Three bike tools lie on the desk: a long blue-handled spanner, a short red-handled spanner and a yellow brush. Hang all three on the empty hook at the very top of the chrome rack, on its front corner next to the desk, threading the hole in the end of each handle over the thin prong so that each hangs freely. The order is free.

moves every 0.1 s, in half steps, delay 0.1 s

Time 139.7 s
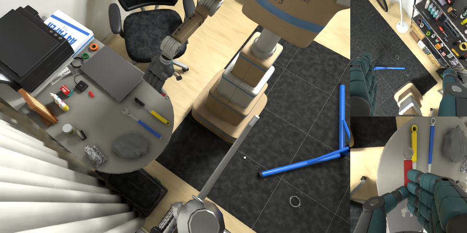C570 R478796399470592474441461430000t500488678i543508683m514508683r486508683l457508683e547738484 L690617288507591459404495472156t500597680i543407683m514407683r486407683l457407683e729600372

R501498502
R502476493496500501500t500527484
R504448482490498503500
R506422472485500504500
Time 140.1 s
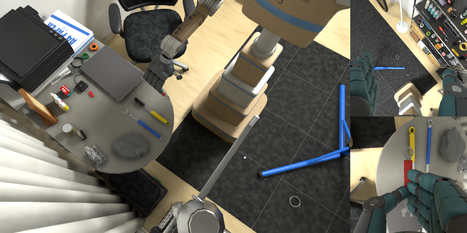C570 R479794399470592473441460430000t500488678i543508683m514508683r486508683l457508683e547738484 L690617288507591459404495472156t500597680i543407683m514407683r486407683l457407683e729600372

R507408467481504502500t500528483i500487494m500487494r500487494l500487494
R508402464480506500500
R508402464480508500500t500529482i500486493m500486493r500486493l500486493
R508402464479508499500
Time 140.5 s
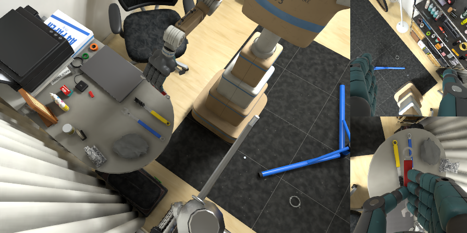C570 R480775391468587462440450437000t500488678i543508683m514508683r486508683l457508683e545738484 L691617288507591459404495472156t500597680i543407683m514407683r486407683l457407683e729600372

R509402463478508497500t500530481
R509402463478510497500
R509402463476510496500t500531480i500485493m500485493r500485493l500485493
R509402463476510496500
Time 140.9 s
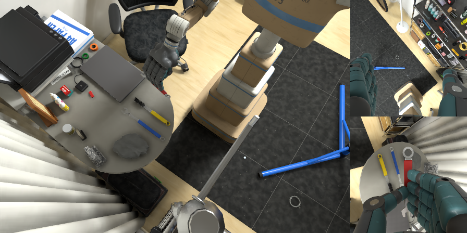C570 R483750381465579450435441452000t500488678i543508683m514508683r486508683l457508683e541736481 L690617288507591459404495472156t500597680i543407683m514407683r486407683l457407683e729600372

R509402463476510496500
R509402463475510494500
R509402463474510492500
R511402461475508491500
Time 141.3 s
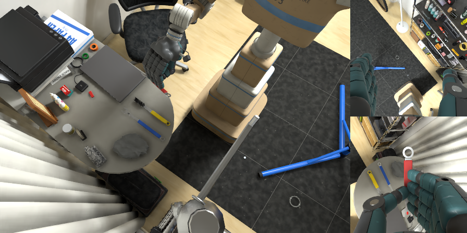C570 R485729372464570439429437469000t500488678i543508683m514508683r486508683l457508683e534733475 L691617288507591459404495472156t500597680i543407683m514407683r486407683l457407683e729600372

R511402461475508491500
R511402461475510491500
R512404463474510490500
R513404462474508490500
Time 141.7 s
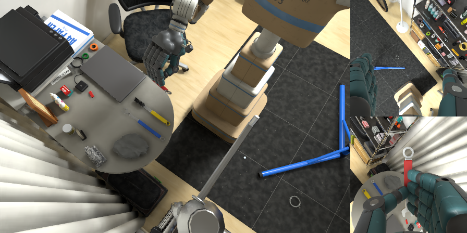C570 R487707363464561429423438485000t500488678i543508683m514508683r486508683l457508683e527728466 L690617288507591459404495472156t500597680i543407683m514407683r486407683l457407683e730600372

R512404463474508490500
R513402462474508490500
R512402460473506488500
R514404459475506487500
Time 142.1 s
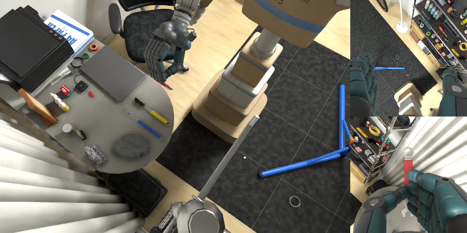C570 R490685353464550421418443502000t500488678i543508683m514508683r486508683l457508683e521722455 L690617288507591459404495472156t500597680i543407683m514407683r486407683l457407683e730600372

R513404462475506487500
R515404461475506487500
R515404461475504487500
R517404459473504488500
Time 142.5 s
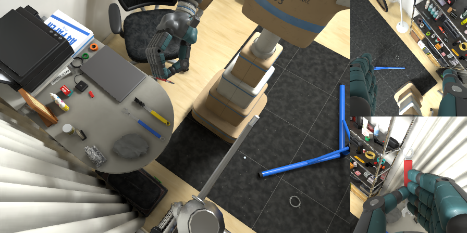C570 R493664344465539415412454515000t500488678i543508683m514508683r486508683l457508683e518713443 L690617288507591459404495472156t500597680i543407683m514407683r486407683l457407683e730600372

R517404459475504487500
R518406461475502487500
R519406460475500487500
R518406458475500487500
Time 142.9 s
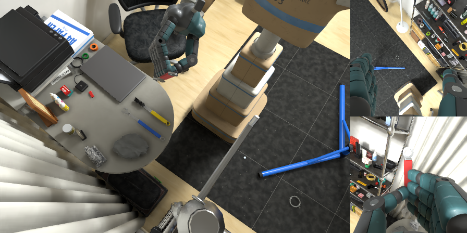C570 R496646335466528410409465523000t500488678i543508683m514508683r486508683l457508683e517703431 L690617288507591459404495472156t500597680i543407683m514407683r486407683l457407683e730600372

R518404458476502488500
R519404460479502489500
R521404459479502489500 L503504508
R519406460480502487500
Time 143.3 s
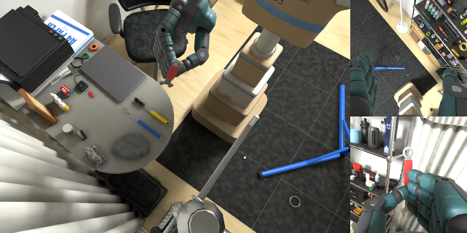C570 R501622323468514406406480529000t500488678i543508683m514508683r486508683l457508683e518691420 L690617288507591459404495472156t500597680i543407683m514407683r486407683l457407683e730600372

R519406460481500489500
R518404461483500491500
R517404459483502491500
R516404462483502491500
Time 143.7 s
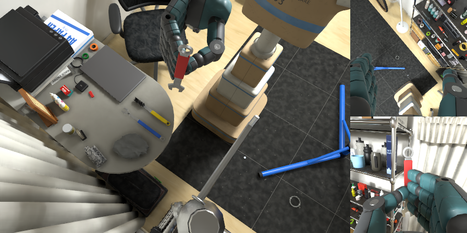C570 R505604314469506405405490531000t500488678i543508683m514508683r486508683l457508683e521677410 L691617288507591459404495472156t500597680i543407683m514407683r486407683l457407683e730600372

R516404462484500492500
R514408466486500495500
R510414470490500500500
R506430478
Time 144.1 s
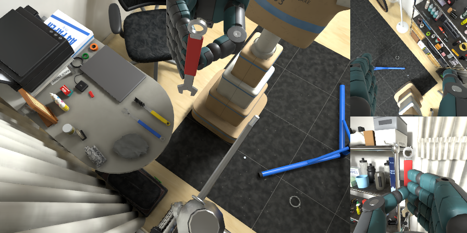C570 R509581304468497405405500532000t500488678i543508683m514508683r486508683l457508683e524660403 L691617288507591459404495472156t500597680i543407683m514407683r486407683l457407683e730600372

R505446486
R502470496
hold
R496502505497502500500
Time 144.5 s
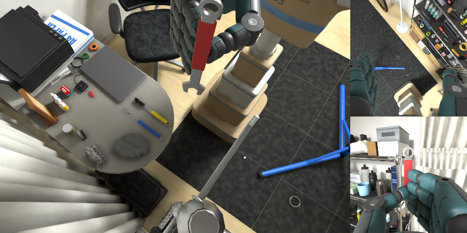C570 R510571300468496405405500532000t500488678i543508683m514508683r486508683l457508683e526648401 L691617288507591459404495472156t500597680i543407683m514407683r486407683l457407683e730600372

hold
R499502506498500501500
hold
hold
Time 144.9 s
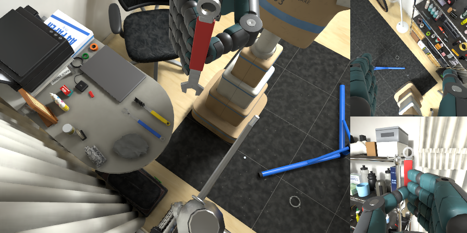C570 R510571300468495405405500532000t500488678i543508683m514508683r486508683l457508683e527649401 L690617288507591459404495472156t500597680i543407683m514407683r486407683l457407683e730600372

R511504491
R528508474
R547510453
R556512442
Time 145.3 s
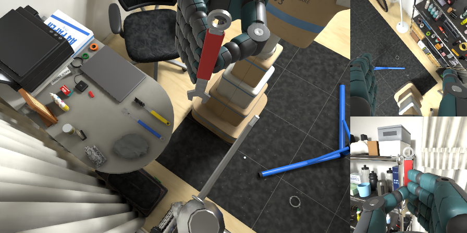C570 R513572296468495405405500532000t500488678i543508683m514508683r486508683l457508683e529648399 L690616288507591459404495472156t500597680i543407683m514407683r486407683l457407683e730600372

R549514439
R536512442
R510508454
R491504469
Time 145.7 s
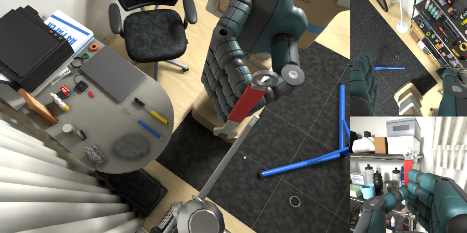C570 R523574281468495405405499532000t500488678i543508683m514508683r486508683l457508683e540645395 L691617287507591459404495472156t500597680i543407683m514407683r486407683l457407683e730600372

R486502488
hold
R498500507
hold
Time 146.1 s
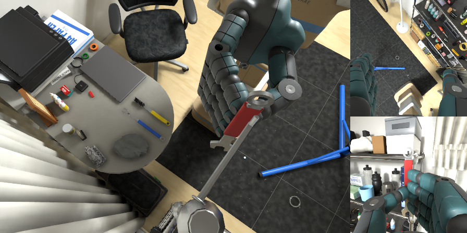C570 R521574277468495405405500532000t500488678i543508683m514508683r486508683l457508683e541642394 L690616288507591459404495472156t500597680i543407683m514407683r486407683l457407683e730600372

hold
R501500502
R499502498
R498502497
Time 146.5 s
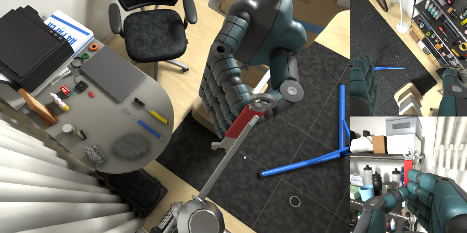C570 R521574276468495405405499532000t500488678i543508683m514508683r486508683l457508683e542642394 L691617288507591459404494472156t500597680i543407683m514407683r486407683l457407683e730600372

R499502496
R499502496
R498500497
R496502498
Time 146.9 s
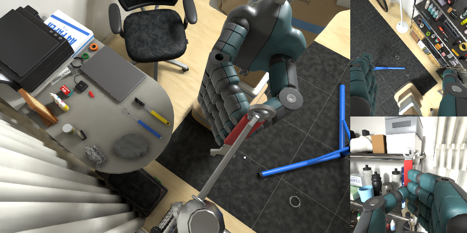C570 R521575274468495405405500532000t500488678i543508683m514508683r486508683l457508683e542640394 L690617288507591459404495472156t500597680i543407683m514407683r486407683l457407683e730600372

R493502498
R492502499
R492502499
R492500496
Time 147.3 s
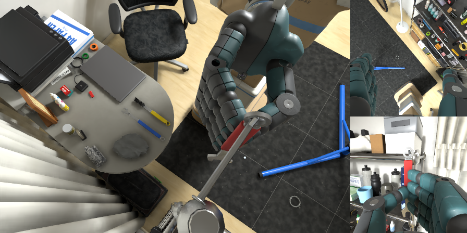C570 R520575272468494405405500532000t500488678i543508683m514508683r486508683l457508683e543638394 L691617288507591459404495472156t500597680i543407683m514407683r486407683l457407683e730600372

R492500496
R494502499
R494504499
R494504499
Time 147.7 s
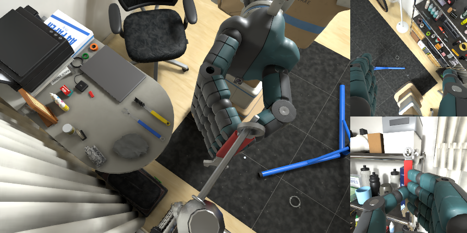C570 R518575270468495405405500532000t500488678i543508683m514508683r486508683l457508683e543636394 L690617287507591459404495472156t500597680i543407683m514407683r486407683l457407683e730600372

R494504502
R493506500
R493504500
R494502499
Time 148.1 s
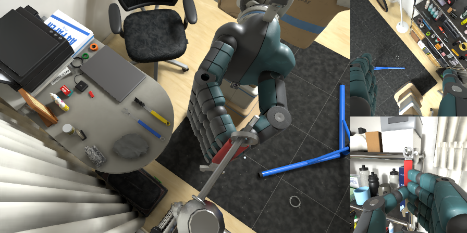C570 R517576268468495405405500532000t500488678i543508683m514508683r486508683l457508683e543635395 L690617288507591459404495472156t500597680i543407683m514407683r486407683l457407683e730600372

R494502499
R494502499
R494502499
R496500501
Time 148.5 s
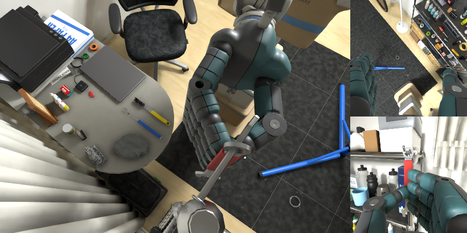C570 R515576266468495405405500532000t500488678i543508683m514508683r486508683l457508683e544632395 L690617288507591459404495472156t500597680i543407683m514407683r486407683l457407683e730600372

R494502502
R494502502
R494504502
R495506504
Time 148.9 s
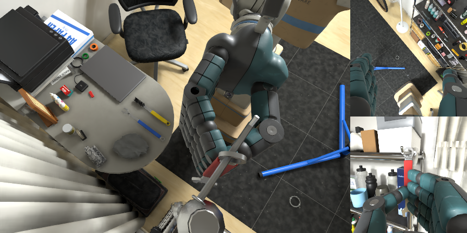C570 R513576263468495405405500532000t500488678i543508683m514508683r486508683l457508683e545627395 L690617288507591459404495472156t500597680i543407683m514407683r486407683l457407683e730600372

R498506507
R500510510
R500510513
hold
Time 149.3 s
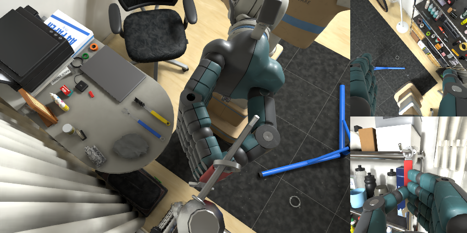C570 R513576262468495405405500532000t500488678i543508683m514508683r486508683l457508683e546625396 L691617288507591459404495472156t500597680i543407683m514407683r486407683l457407683e730600372

hold
R503506513
hold
hold
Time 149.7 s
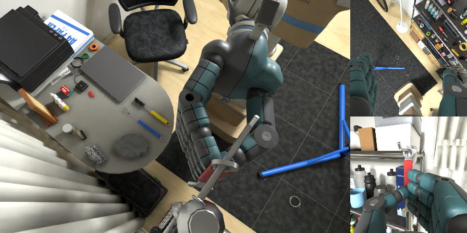C570 R512577262468494405405500532000t500489678i543508683m514508683r486508683l457508683e545625396 L690617288507591459404495472156t500597680i543407683m514407683r486407683l457407683e730600372

Rt500528483i500487493m500487493r500487493l500487493
Rt500514493i500496497m500496497r500496497l500496497
Rt500496501i500507500m500507500r500507500l500507500
Rt500490503i500510501m500510501r500510501l500510501
Rt500487503i500511501m500511501r500511501
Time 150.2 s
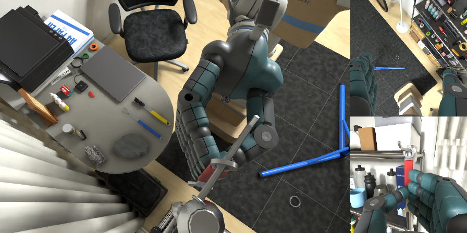C570 R513577262468495405405500532000t500489677i543510682m514510682r486510682l457510682e546626396 L691617288507591459404495472156t500597680i543407683m514407683r486407683l457407683e730600372

Rt500490503i500507501m500507501r500507501l500506501
Ri500503500m500503500r500503500
hold
Rt500499500
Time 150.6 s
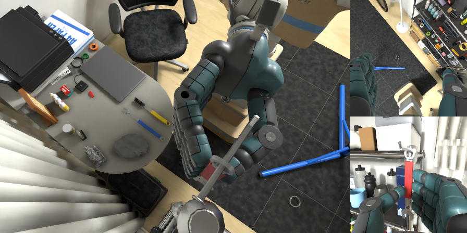C570 R513577262468495405405500532014t500479680i543519684m514519684r486519684l457519684e545626396 L691617288507591459404495472156t500597680i543407683m514407683r486407683l457407683e730600372

R503504513
hold
hold
hold
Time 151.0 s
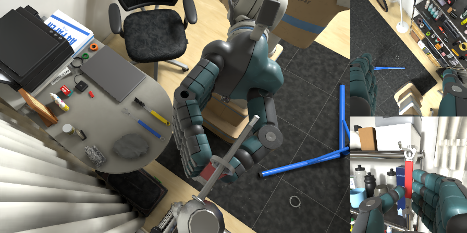C570 R513577262468495405405500532015t500478680i543519683m514519683r486519683l457519683e545626396 L690617288507591459404495472156t500597680i543407683m514407683r486407683l457407683e730600372

R513502530503500498500t500497500i500502500m500502500r500502500l500502500
R523502550506500498500
R533502568506500498500i500502500m500502500r500502500l500502500
R537504580509498498500
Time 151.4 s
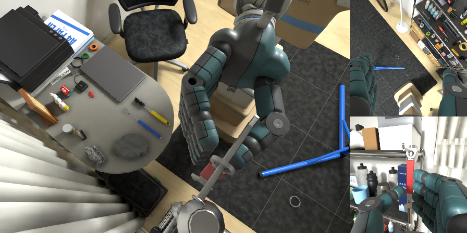C570 R515577266468497405405500532017t500477680i543520683m514520683r486520683l457520683e543632395 L691617288507591459404495472156t500597680i543407683m514407683r486407683l457407683e730600372

R537518590512498499500 L503504510
R528536595515500503500
R506562584516500508500
R486580567519498511500
